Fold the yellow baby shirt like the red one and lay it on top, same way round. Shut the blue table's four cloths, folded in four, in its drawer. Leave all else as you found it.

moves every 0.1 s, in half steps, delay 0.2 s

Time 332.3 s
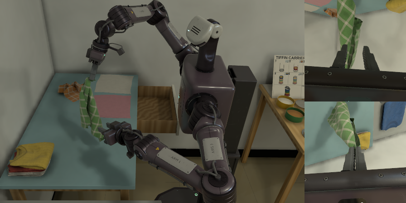C535 R444654502472593477499476403002e509603577 L459694472435531569427500431032e558660371

hold
hold
hold
L493502510498490492500
L485506519500482483500
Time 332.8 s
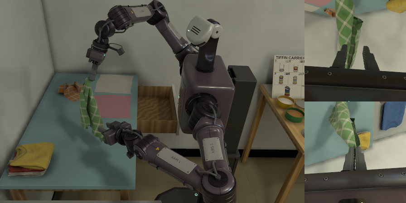C535 R444654502472593477499476403002e509603577 L459694472435531569427500431032e558660371

L482506522499478480500
L484508520498476482497
L486508520498476482500
L486506520498478482500
L485506519498478482500
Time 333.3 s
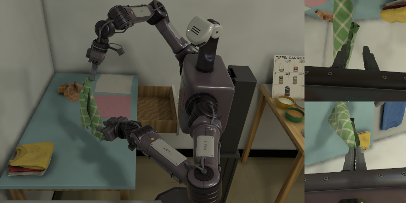C535 R444654502472593477499476403002e509603577 L455696476429542556442510419032e542655373

L484508520499476480500
L484508520499476480500
L486508520498478482496e420454549
L486506520498478482500
L488508521499476480500
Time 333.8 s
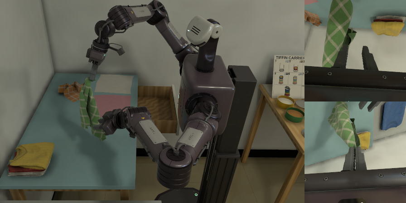C535 R444654502472593477499476403002e509603576 L450698481428556540463517409025e520645383

L488508521499476480500
L489506519498478482500
L495502511498486489500
hold
hold
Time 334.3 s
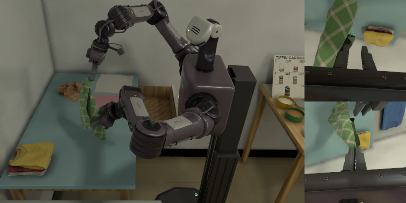C535 R444654502472593477499476403002e509603577 L446701486432569525486520403025e505636398

hold
hold
hold
L501502503
hold
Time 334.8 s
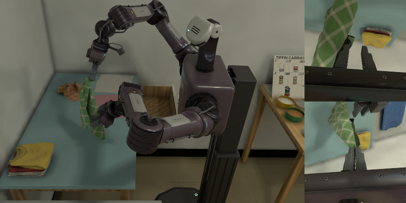C535 R444654502472593477499476403002e509603577 L446701486432569524487520403025e505636398

hold
L503498499
hold
hold
hold
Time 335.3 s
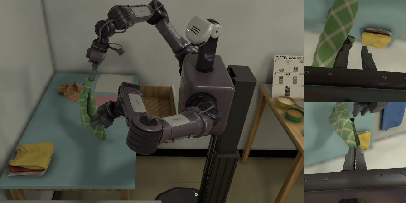C535 R444654502472593477499476403002e509603577 L445701486432569524487520403025e505636398

hold
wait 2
L487506508
L474516513
L474520513
L480518511e488508511
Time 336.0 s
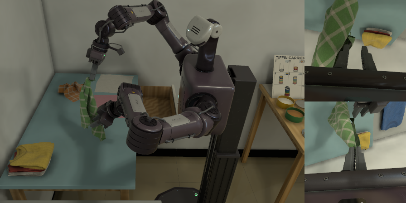C535 R445654502472593477499476403002e509603577 L443702487432569524487520403025e503637399

L484516509e490504510
L487516508
L494508505
hold
L502498501
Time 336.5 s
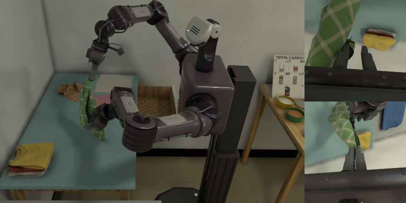C535 R444654502472593477499475403002e509603577 L438708489432569524487520403025e501639402

L502498501500500500491
hold
hold
L503498502
L503498502502500501493
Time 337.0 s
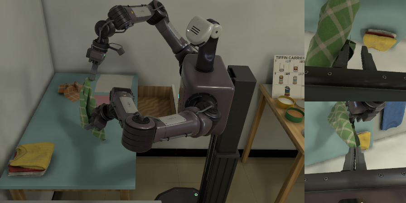C535 R444654502472593477499475403002e509603577 L437708489432569524487520403016e501639402

hold
L503498502500500500500
hold
L501498503500500500495
hold
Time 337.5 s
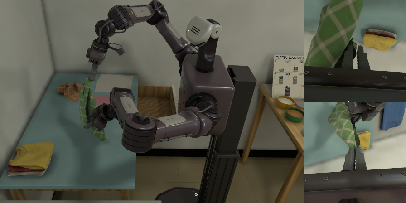C535 R444654502472593477499476403002e509603577 L438707489432569524487521403008e501639402

L503498502
hold
hold
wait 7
R505504503502488504500 L505494489492510497500
R507508505504476505500 L510488475485520494500
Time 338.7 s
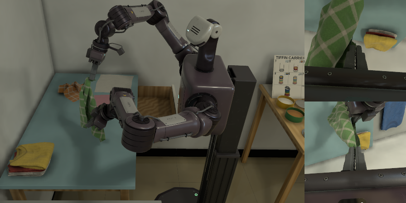C535 R444654502472593477499475403002e509603577 L438707490432569524487521403002e501639402

R509508504504470508500 L512486472483522493500
R511508502504470508500 L512488472483522493500
R509510504505470506500e505500511 L510488471483522493500
R508510506505470506500 L510488471484522491500
R509508504504470508500 L510488471483522493500
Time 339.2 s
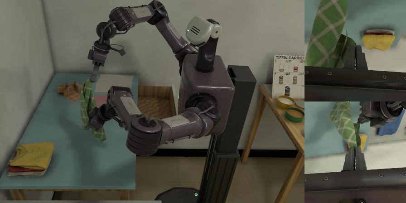C535 R446656502473593474523480405002e510604581 L440705483440576526470509405002e507637396

R508508506504470508500 L510488471483522493500
R508508506504470508500 L510486471483522493500e513484495
R509508504504470508500 L510486471483522493500
R511510502504470508500 L514486473483520493500
R511514502505472506500 L516484473483520493500
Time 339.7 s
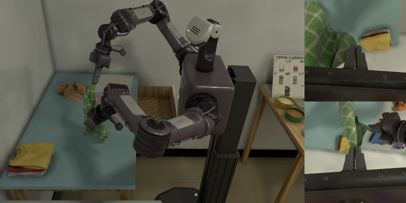C535 R448659503475592470554488416002e511604585 L442701473452585524448496414002e512633393

R511516502505474506500 L519482472484520491500
R512516501504472508500 L519482472486520493500
R512516501503472507500e503502507 L518482474485520494500
R513516502503472507500 L518482474483520493500
R513514502504472508500 L518482474483522493500
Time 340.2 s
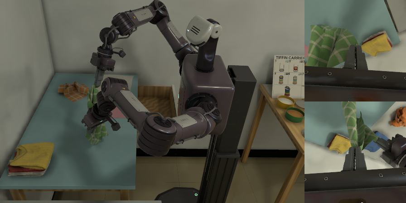C535 R450664503477592468573495432002e512605587 L446697466462590520434489426002e515630392

R511516502505472506500 L518482474485522494500e505480506
R511516502505472506500 L516482473485520494500e510470510
R512516501504472508500 L516482473483520493500e510464514
R513514502504472508500 L519480472483520493500e511464515
R513514502504472505500 L520480475486520493500e513462516
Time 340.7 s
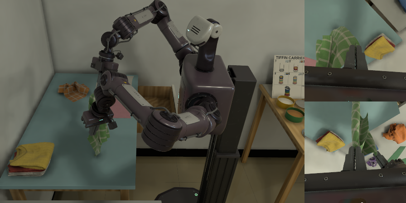C535 R452668503480592466589502454002e512606589 L450693458471595513420483443002e518624393

R510514500504474505500 L519482476486520493500e511462520
R508516496504474508500 L515482479485520494500e509462523
R508516496504472508500 L513482477483520493500e506468523
R509514497504472508500 L513480477483520493500e502476521
R509514497504474508500 L514480480485520494500e506472523
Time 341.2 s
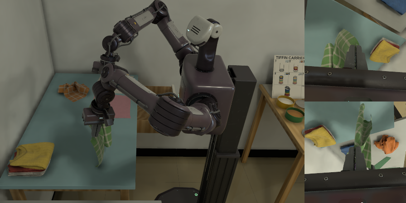C535 R454673502483592465597510479002e512606589 L454688451479598503409482463002e522614397

R509514497504474505500 L516480480485520494500e511466527
R509514497504472505500 L515480479485520494500e507470525
R508514496504472508500 L515480479485520494500e502478521
R508514496504472508500 L515480479484520491500e502480521
R508514496504476505500 L512482479486518493500
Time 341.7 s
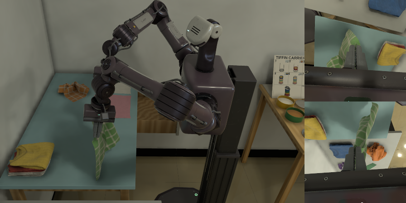C535 R456677501487593465598516506002e512606588 L458683445484598492403483484002e525606402

R506506499502486504500 L508488488491512496500
R504500501
hold
R502498501500500500500
hold
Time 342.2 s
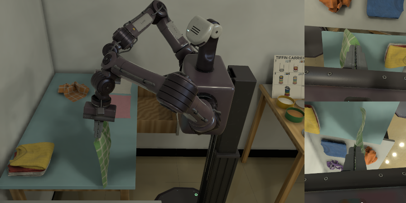C535 R457680500488593465596520520002e511606587 L459680441487598485401487496002e526604405

R503500502
hold
hold
hold
hold
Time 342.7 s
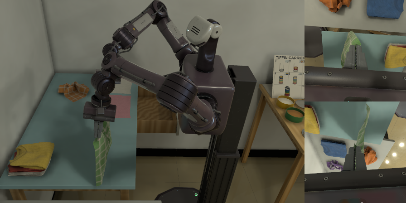C535 R457680500488593465596520520002e511606587 L459680441487598485401487496002e526604405

hold
hold
hold
hold
hold
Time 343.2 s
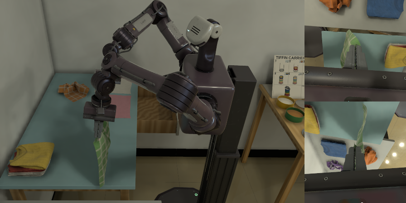C535 R457680500488593465596520520002e511606587 L459680441487598485401487496002e526604405

hold
hold
hold
hold
hold
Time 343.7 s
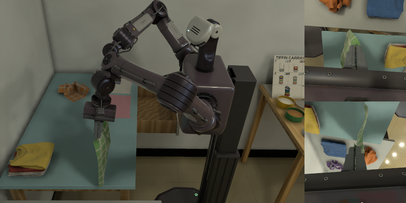C535 R457680500488593465596520520002e511606587 L459680441487598485401487496002e526604405

hold
R503498502502488504500
R504500505504476508500 L504500501
R503500507506472509500
R504500508506470509500
R505500506506470509500
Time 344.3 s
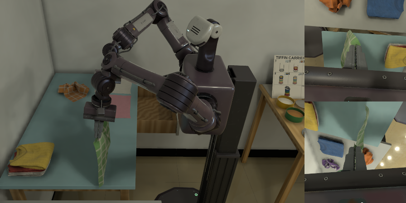C535 R457680501489594466591523534002e512605586 L460680441487598485401487496002e526604405

R504500505505472511500 L503500502
R503500507505472511500e508488488
R503500507506472509500 L506500502
R504498508508472510500
R505498506508472510500
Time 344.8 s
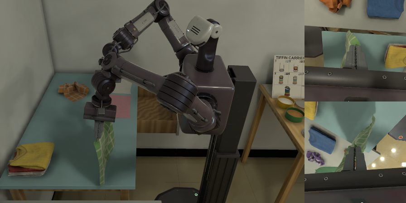C535 R458680503489594469574528561002e514602585 L460680441487598485401487496002e526604404

R503500507506474509500
R503500507505474511500 L503500502
R503500507505472511500
R504500508506472509500 L506500502
R505500506506472509500
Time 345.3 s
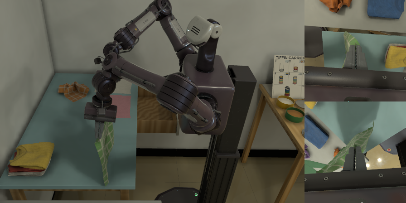C535 R458680504488595471554530578002e517600583 L460681441487598485401487496002e526604404

R504500505506472509500e494504498
R503500507506472509500
R503500507504474508500 L503500502
R504498505504484505500
R503498502
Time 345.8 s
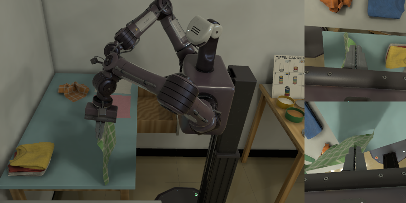C535 R458681505488596473529529591002e517599583 L461681441487598485401487496002e526605404

hold
hold
hold
hold
hold
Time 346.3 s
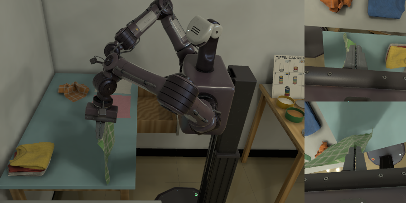C535 R458681505488596474527529592002e517599583 L461681441487598485401487496002e526605404

R502498501
hold
hold
hold
hold
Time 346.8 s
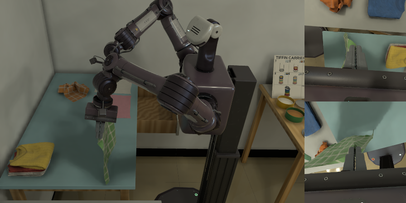C535 R458681505488596474527529592002e517599583 L461681441487598485401487496002e526605404

hold
hold
hold
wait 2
R495514489 L494514491
R488530479 L485528483
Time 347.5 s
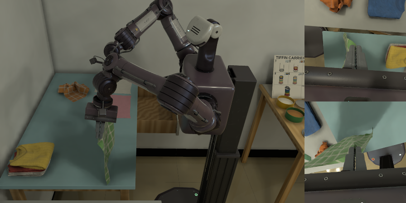C535 R458681505488596474527529592002e517599583 L461681441487598485401487496002e526605404

R478532482 L479532485
R472528491 L474528492
R472524498 L473524496
R472524502 L473522501
R464528502499498502500 L466526501501500503500
